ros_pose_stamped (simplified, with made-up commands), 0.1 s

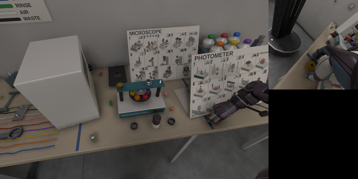R 336 -460 13, 0 0 -100, -4 100 0, 37, tips 12 15 104, 20 64 105, 6 64 105, -8 34 55, -18 33 50. Base. Head -12 48. Camera 127 -20 564, 66 -14 -74, -21 -98 0
pose: {position: {x: 0.3355, y: -0.4603, z: 0.0132}, orientation: {x: 0.018, y: -1.000, z: 0.002, w: 0.001}}
gripper: {position: 0.0373}
thumb: {thumb_x: 0.0120, thumb_y: 0.0145, thumb_z: 0.1041}
index: {index_x: 0.0197, index_y: 0.0644, index_z: 0.1052}
middle: {middle_x: 0.0058, middle_y: 0.0645, middle_z: 0.1048}
ring: {ring_x: -0.0082, ring_y: 0.0337, ring_z: 0.0553}
little: {little_x: -0.0181, little_y: 0.0328, little_z: 0.0496}
base: {forward: 0.0000, left: 0.0000, turn_left: 0.000}
head: {pan: -0.208, tilt: 0.837}

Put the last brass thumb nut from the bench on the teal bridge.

pose: {position: {x: 0.3353, y: -0.4601, z: 0.0134}, orientation: {x: 0.018, y: -1.000, z: 0.002, w: 0.001}}
gripper: {position: 0.0348}
thumb: {thumb_x: 0.0125, thumb_y: 0.0171, thumb_z: 0.1041}
index: {index_x: 0.0196, index_y: 0.0619, index_z: 0.1052}
middle: {middle_x: 0.0053, middle_y: 0.0625, middle_z: 0.1047}
ring: {ring_x: -0.0082, ring_y: 0.0337, ring_z: 0.0555}
little: {little_x: -0.0178, little_y: 0.0329, little_z: 0.0495}
